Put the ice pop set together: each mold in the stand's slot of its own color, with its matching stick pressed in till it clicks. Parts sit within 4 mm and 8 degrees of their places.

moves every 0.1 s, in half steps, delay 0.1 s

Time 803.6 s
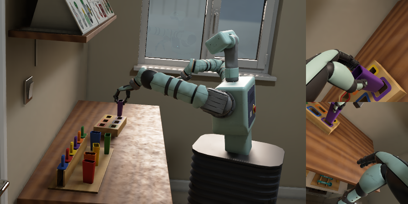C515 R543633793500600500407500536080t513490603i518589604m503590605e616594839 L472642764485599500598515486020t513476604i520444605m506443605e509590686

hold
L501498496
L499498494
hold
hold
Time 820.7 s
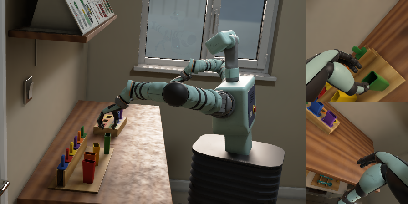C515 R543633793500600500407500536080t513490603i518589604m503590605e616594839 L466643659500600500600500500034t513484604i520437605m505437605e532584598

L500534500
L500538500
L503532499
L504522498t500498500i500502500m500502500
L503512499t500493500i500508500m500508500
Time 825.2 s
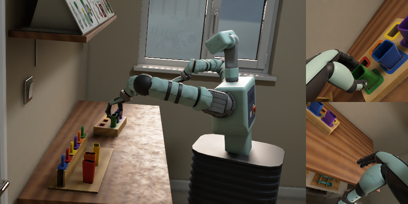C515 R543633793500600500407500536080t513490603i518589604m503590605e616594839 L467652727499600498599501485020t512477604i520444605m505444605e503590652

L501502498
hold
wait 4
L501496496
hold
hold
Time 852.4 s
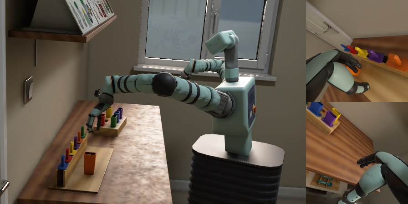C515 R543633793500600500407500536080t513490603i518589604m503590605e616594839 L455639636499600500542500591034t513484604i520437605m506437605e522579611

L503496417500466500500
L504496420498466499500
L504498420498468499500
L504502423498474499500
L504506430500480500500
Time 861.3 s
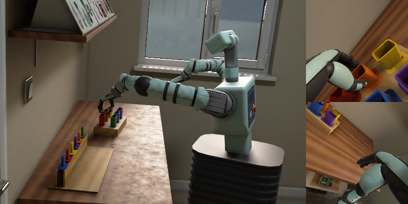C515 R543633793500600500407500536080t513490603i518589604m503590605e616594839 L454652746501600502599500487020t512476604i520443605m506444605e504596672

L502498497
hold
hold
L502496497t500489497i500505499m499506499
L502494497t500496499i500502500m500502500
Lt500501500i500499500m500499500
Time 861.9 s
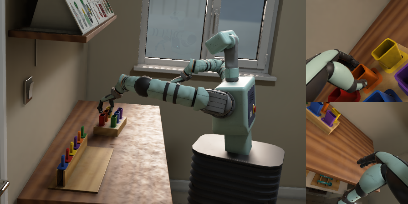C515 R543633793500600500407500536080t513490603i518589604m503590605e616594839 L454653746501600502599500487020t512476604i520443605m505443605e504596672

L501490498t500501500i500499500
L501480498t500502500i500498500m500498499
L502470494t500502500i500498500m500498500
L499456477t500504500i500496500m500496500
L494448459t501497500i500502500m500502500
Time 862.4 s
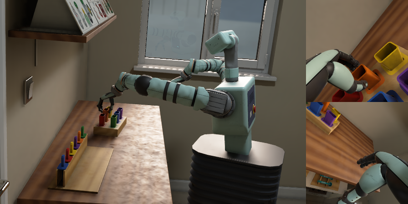C515 R543633793500600500407500536080t513490603i518589604m503590605e616594839 L454648745501600502599500487026t512479604i520440605m505441605e504593670

L488454432i500504500m500505500
L483468408500498500500m500505500
L479480399498496499500t501500500i500500501m499500500
L479488396498496499500t501494499i500503500m500502499e504490420
L480490397498496499500t500499500i500502500m500502500e507490425
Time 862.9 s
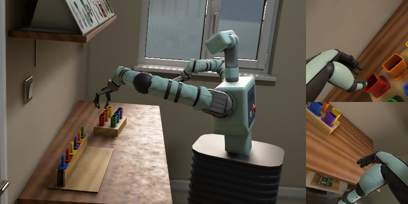C515 R543633793500600500407500536080t513490603i518589604m503590605e616594839 L450639724500600502599500489021t513477604i520443606m505443605e503588649

L480492397498496499500t500497500i500503499m500502500
L480492397498496499500t500492498i499505499m500505499
L480492397497494501500t500502500i500501500m500500501
L481492400i500499501m500499501
L481494400500496500500
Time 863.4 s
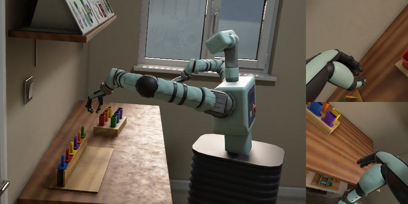C515 R543633793500600500407500536080t513490603i518589604m503590605e616594839 L444638695500600501600500493013t513472603i520447605m505447605e509587628

L479494399500494500500i500499500m500499500
L480496402
L483500411498498499500
L486504425
L492508448
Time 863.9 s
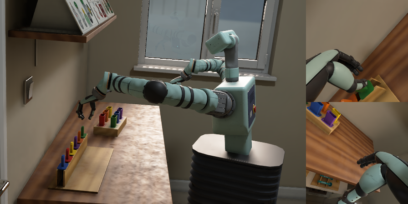C515 R543633793500600500407500536080t513490603i518589604m503590605e616594839 L439638669500600500600500496018t513476604i520446605m505445605e516588614

L496510471
L499506487
hold
hold
L503496499
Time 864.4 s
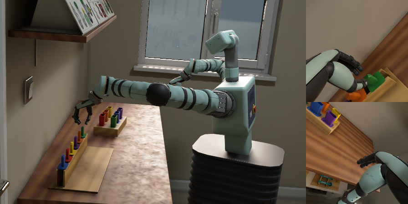C515 R543633793500600500407500536080t513490603i518589604m503590605e616594839 L438640663500600500600500496018t513476604i520446605m505445605e517589612

L503498499
L503510499500498500500
L502524501e493506507
L502536501e491508506
L502540501t500498501i500501500m500502500
L503534499t500498500
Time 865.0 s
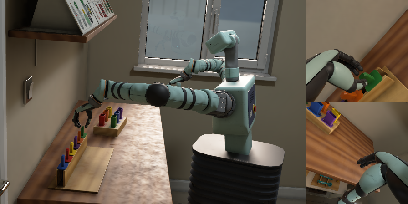C515 R543633793500600500407500536080t513490603i518589604m503590605e616594839 L438645663500600500600500497018t513476604i520446605m505445605e516590612

L503520499t500493498i500504499m500504498
L503510499t500496500i500504500m500505500
L503504499i500504500
Lt500499501i500504501m500504501
Li500505500m500499500
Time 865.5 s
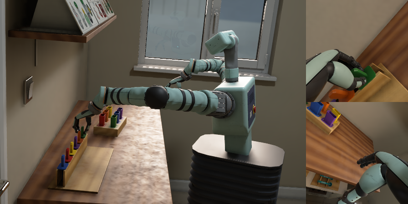C515 R543633793500600500407500536080t513490603i518589604m503590605e616594839 L438652663500600500600500497009t513472604i520450605m505451606e516592613

Lt500499500i500503500m500501500
Lt500494498i499502498m500504498
Lt501488496i499504497m500506497
Lt501489496i499504498m500505498
Li499505499
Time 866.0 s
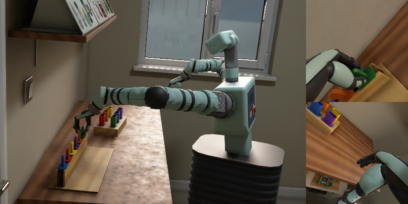C515 R543633793500600500407500536080t513490603i518589604m503590605e616594839 L438652663500600500600500497006t513470604i520452605m506452605e516592613

L503496502
Li499506498m499506498
Lt501490497
hold
Lt501489496
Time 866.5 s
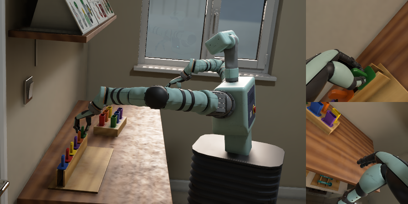C515 R543633793500600500407500536080t513490603i518589604m503590605e616594839 L438652664500600500600500497006t513470604i520452605m505452605e516592613

L503490499t501488496
L503478499m500506497
L504460501t501488496i499506498
L503440499
L504426508t501487496
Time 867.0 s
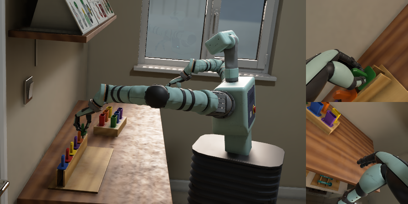C515 R543633793500600500407500536080t513490603i518589604m503590605e616594839 L438647664500600500600500497005t513470604i520452605m505453605e516591612

L513418521
L524428543
L534452567500502500500t501487495
L540472583500504500500t501486495i499507497m500507496e484478538
L544480588500504500500e480484544
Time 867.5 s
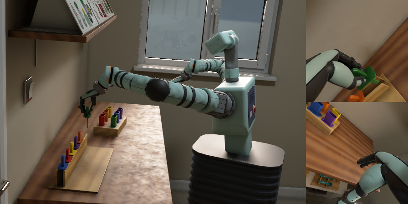C515 R543633793500600500407500536080t513490603i518589604m503590605e616594839 L442630673500600500600500496005t513470604i520452605m505452605e516585615

L544486588502504501500e480490544
L544490588502506501500
L544490588502506501500
L544492588502506501500
L545492586503506499500
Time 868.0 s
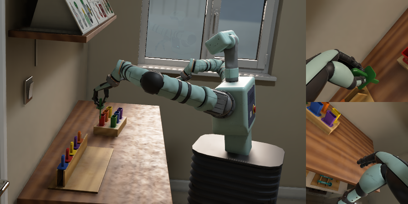C515 R543633793500600500407500536080t513490603i518589604m503590605e616594839 L454627698499600501600501491005t513470604i521452605m506452605e511581628

L545494586503506499500
L541498581
L535502570500504500500
L527506552
L519510532
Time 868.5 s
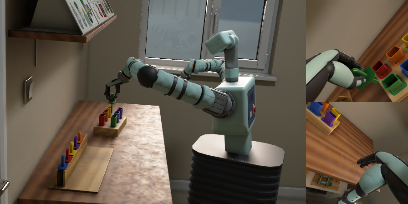C515 R543633793500600500407500536080t513490603i518589604m503590605e616594839 L464626722499600501599501487005t513470604i521452605m506452605e506579644

L512508515
hold
L501498498
Lt502486495i498506498
hold
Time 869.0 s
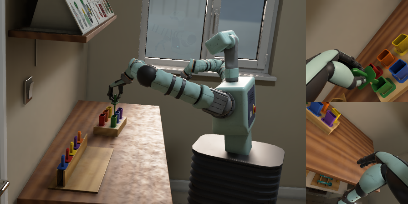C515 R543633793500600500407500536080t513490603i518589604m503590605e616594839 L467629727499600502599501486005t513470604i520452605m506452605e506579649

hold
hold
L501498496
hold
hold
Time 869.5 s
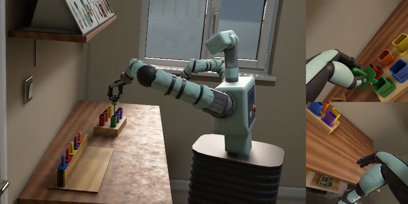C515 R543633793500600500407500536080t513490603i518589604m503590605e616594839 L466629727499600502599501486005t513470604i520452605m506452605e506580649

hold
L502504497
L502514497499500502500
L502524497
L499534497499502502500
L501538498
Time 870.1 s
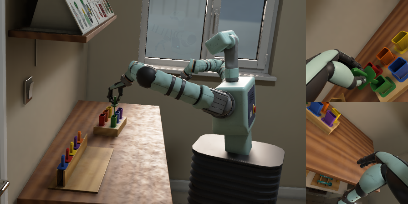C515 R543633793500600500407500536080t513490603i518589604m503590605e616594839 L466633726498600501599502486005t513470604i520452605m506452605e505582649

L502538497
L502532497
L501532498e497512505
L501532498
L501530498
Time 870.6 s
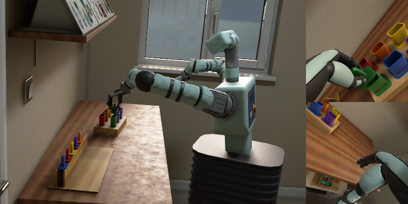C515 R544633793500600500407500536080t513490603i518589604m503590605e616595839 L467642726498600501599502486005t514470604i520452605m506452605e504586649

L499524497
L499520497
L502516497
L502510497
hold
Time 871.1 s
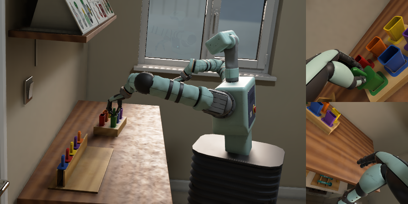C515 R543633793500600500407500536080t513490603i518589604m503590605e616595839 L466646726498600501599502486005t514470604i520452605m506452604e503588650

hold
L499506497t501490496i499505498m499505498
L501502498t500496499i500502499m500502499
L502498497t500501500i500499500m500499500
L502494497t500501500i500499500m500499500
L501482498t500502500i500498500m500498500
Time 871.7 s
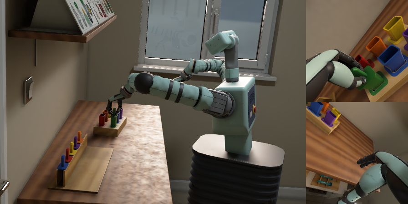C515 R543633793500600500407500536080t513490603i518589604m503590605e616595839 L466646726498600501599502486008t514471604i520451605m506451605e503588649

L502466497t500502500i500497500m500498500
L501446491t500503500i500496500m500496500
L500432483
L493438454i500498500m500497500
L484450424t500501500m499498500
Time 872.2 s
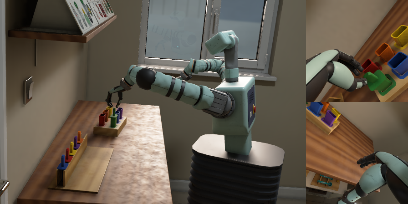C515 R543633793500600500407500536080t513490603i518589604m503590605e616594839 L466634723498600501599502485015t513475604i520447605m506447605e505582647

L479470406500498500500i500499500
L477486399t499501500
L478496398
L478500400498498499500
L478502400
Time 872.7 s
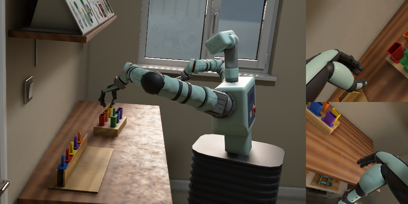C515 R543633793500600500407500536080t513490603i518589604m503590605e616594839 L460629697498600501599502486018t513476604i520446605m505445605e512581625

L479504399498498499500
L479504399498496499500
L478504400500496500500
L478504400500496500500
L479502399
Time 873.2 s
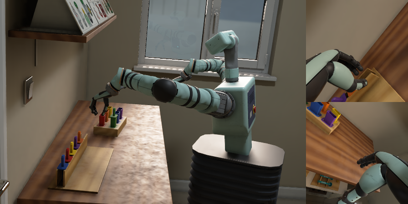C515 R543633793500600500407500536080t513490603i518589604m503590605e616594839 L454631669498600501599502489018t513476604i520446605m505445605e522584607

L478502400498496499500
L478504400
L478504400500496500500
L478502400500496500500
L480502402
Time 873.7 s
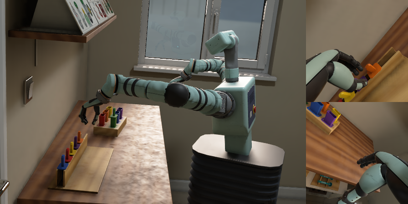C515 R543633793500600500407500536080t513490603i518589604m503590605e616595839 L448633641499600500600501492018t513476604i520446605m505445605e533585597

L480502402500498500500
L478502400500496500500
L478502400
L480502402497498501500
L480504402497498501500e491502506
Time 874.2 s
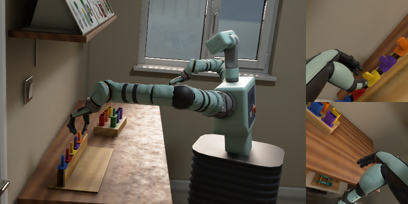C515 R543633793500600500407500536080t513490603i518589604m503590605e616595839 L442634613500600501600500494018t513476604i520446605m505445605e537586594

L480506402
L479504403499498502500
L482510413
L485512429
L489514452
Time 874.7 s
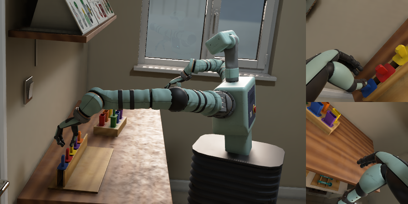C515 R543633793500600500407500536080t513490603i518589604m503590605e616594839 L436637585500600501600500495018t513476604i520446605m505445605e530590598

L495514472
L501506488
hold
L503496502
hold
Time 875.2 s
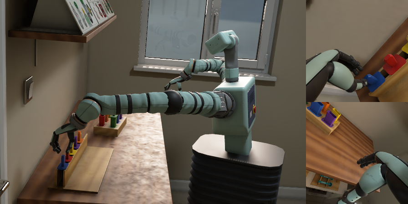C515 R543633793500600500407500536080t513490603i518589604m503590605e616594839 L435640581500600500600500496018t512476604i520446605m505445605e528592599

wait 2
L503496502
L504494505
L504494505
L503496502500498500500
hold
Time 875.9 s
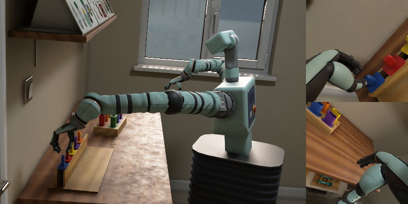C515 R543633793500600500407500536080t513490603i518589604m503590605e616594839 L435640581500600500600500496018t512476604i520446605m505445605e528592599

hold
L504508501
L504524501
L503536499
L502540501t500499500i500502500m500502500
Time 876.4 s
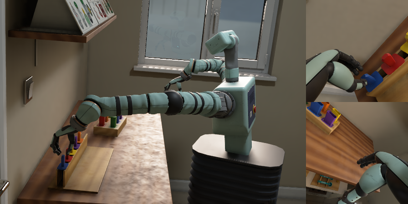C515 R543633793500600500407500536080t513490603i518589604m503590605e616594839 L435643581500600500600500497018t512476604i520446605m505445605e528593598

L502534501t500497500i500501500m500501500
L504522501t500499500i500501500
L504510501t500496500i500504500m500504500
L503502502t500496500
Li500505500m500504500
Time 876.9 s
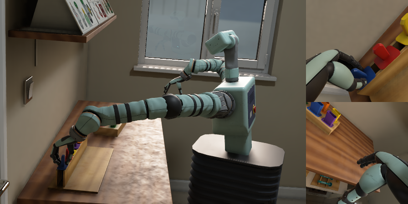C515 R543633793500600500407500536080t513490603i518589604m503590605e616594839 L435652581500600500600500496012t513473604i520449605m505448605e528597598

Lt500496500i500505500m500504500
Lt500501500i500505500m500502500
L503496499t500497499i499501499
Lt501490497i499503498m500503498
L504494501t502484494i498505497m500505497
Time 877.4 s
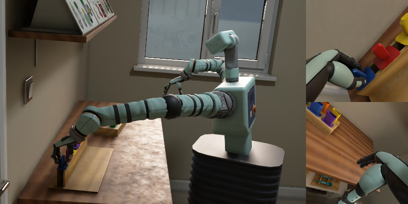C515 R543633793500600500407500536080t513490603i518589604m503590605e616594839 L435652581500600500600500496008t513472605i521452606m505451605e528597598

L503482502
L502466501i498507497m499506497
L504444501
L505426503t501488496i499508497
L505410511
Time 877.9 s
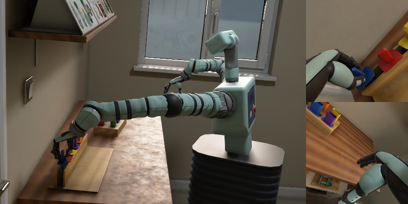C515 R543633793500600500407500536080t513490603i518589604m503590605e616594839 L435645581500600500600500497005t513469604i519451605m505451605e528594598

L509404523
L514416551
L520436574
L522456588
L524472596
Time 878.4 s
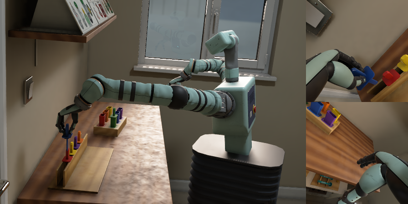C515 R543633793500600500407500536080t513490603i518589604m503590605e616594839 L437624591500600500600500497005t513469604i520452605m505451604e533586597

L525484602501502498500e511484498
L524490603
L526492605
L527492603503502499500
L525492602501504498500
